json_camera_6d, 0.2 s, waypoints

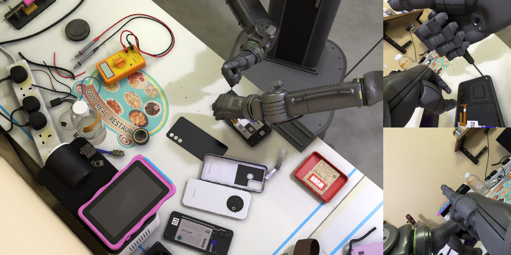R 116 -97 1386, 9 87 -48, -99 3 -14, 0, tips 59 78 67, 19 36 49, 5 34 43, -10 33 39, -23 30 41. L 86 -42 1472, -16 32 93, 93 37 4, 6, tips 12 -26 105, 13 -52 105, 5 -37 62, -8 -34 56, -18 -33 50. Base. Camera 1380, -3 -39 -92
{"right": {"position": [0.116, -0.097, 1.386], "rotation": [0.111, -0.485, -0.868, -0.990, 0.025, -0.141], "gripper": 0.000, "thumb": [0.059, 0.078, 0.067], "index": [0.019, 0.036, 0.049], "middle": [0.005, 0.034, 0.043], "ring": [-0.010, 0.033, 0.039], "little": [-0.023, 0.030, 0.041]}, "left": {"position": [0.086, -0.042, 1.472], "rotation": [0.339, -0.872, 0.354, 0.927, 0.375, 0.035], "gripper": 0.006, "thumb": [0.012, -0.026, 0.105], "index": [0.013, -0.052, 0.105], "middle": [0.005, -0.037, 0.062], "ring": [-0.008, -0.034, 0.056], "little": [-0.018, -0.033, 0.050]}, "base": [0.000, 0.000, 0.000]}

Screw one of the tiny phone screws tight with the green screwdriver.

{"right": {"position": [0.144, -0.112, 1.390], "rotation": [0.030, -0.545, -0.838, -0.791, 0.500, -0.353], "gripper": 0.000, "thumb": [0.054, 0.081, 0.067], "index": [0.019, 0.037, 0.047], "middle": [0.005, 0.037, 0.044], "ring": [-0.010, 0.035, 0.039], "little": [-0.024, 0.031, 0.040]}, "left": {"position": [0.086, -0.042, 1.472], "rotation": [0.339, -0.872, 0.353, 0.927, 0.374, 0.036], "gripper": 0.006, "thumb": [0.012, -0.026, 0.104], "index": [0.013, -0.053, 0.105], "middle": [0.005, -0.037, 0.063], "ring": [-0.008, -0.034, 0.056], "little": [-0.018, -0.033, 0.050]}, "base": [0.000, 0.000, 0.000]}
